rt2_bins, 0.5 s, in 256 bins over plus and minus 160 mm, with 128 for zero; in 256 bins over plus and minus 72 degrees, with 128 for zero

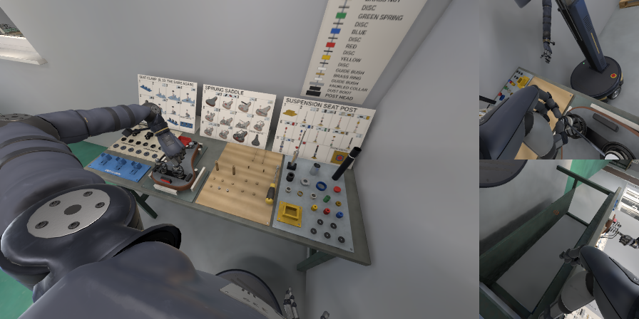R 229 -164 702, 95 -2 -30, -5 98 -22, 96, tips 15 -12 123, 21 106 124, 4 106 125, -13 107 122, -28 104 102. L 344 498 923, 0 0 -100, 28 96 0, 1, tips 17 -34 106, 19 -55 108, 6 -45 62, -10 -43 56, -22 -42 51. Head 32 49. Camera 116 41 1447, 56 35 -75, 52 -85 0

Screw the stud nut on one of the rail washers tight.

0 128 128 128 128 128 128 0 128 128 128 128 128 128 128 128 128 128 128 128 128 128 128 129 130 129 128 127 214 241 127 131 129 127 122 129 128 128 132 129 128 130 128 129 129 128 128
